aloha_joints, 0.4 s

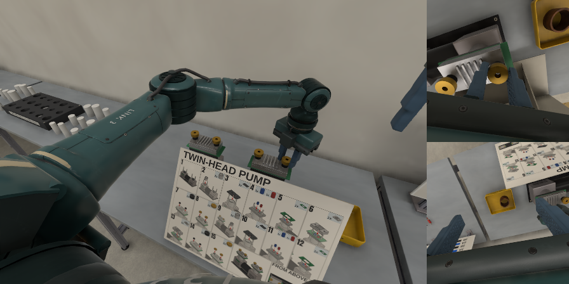R joints 136 35 -104 98 -51 98 -118, 394 -137 478, 0 0 -100, 0 100 0, 110. L joints 89 11 -94 66 91 -86 -152, 547 32 213, 0 0 -100, -46 -89 0, 29. Torso joints 451. Base. Head 29 40. Camera 104 41 608, 67 37 -64, 48 -88 0
[1.561, 0.184, -1.637, 1.146, 1.587, -1.504, -2.655, 0.26, 2.372, 0.603, -1.822, 1.715, -0.898, 1.707, -2.068, 1.00, 0.451, 0.000, 0.000, 0.000, 0.498, 0.700]

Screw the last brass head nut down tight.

[1.551, 0.183, -1.630, 1.142, 1.577, -1.505, -2.861, 0.00, 2.369, 0.604, -1.824, 1.720, -0.902, 1.701, -2.066, 1.00, 0.452, 0.000, 0.000, 0.000, 0.498, 0.700]
